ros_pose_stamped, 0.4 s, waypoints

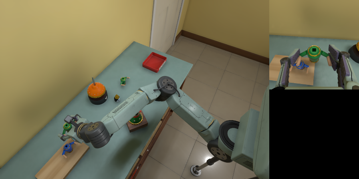R 859 306 179, 80 5 -60, 7 -100 0, 80. Base. Camera 444 407 865, 31 -52 -80, -85 -52 0
pose: {position: {x: 0.8591, y: 0.3058, z: 0.1793}, orientation: {x: -0.893, y: -0.029, z: -0.450, w: 0.014}}
gripper: {position: 0.0801}
base: {forward: 0.0000, left: 0.0000, turn_left: 0.000}

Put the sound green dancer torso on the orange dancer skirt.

pose: {position: {x: 0.8616, y: 0.1610, z: 0.2192}, orientation: {x: -0.892, y: -0.056, z: -0.448, w: 0.028}}
gripper: {position: 0.0704}
base: {forward: -0.0001, left: 0.0000, turn_left: 0.000}
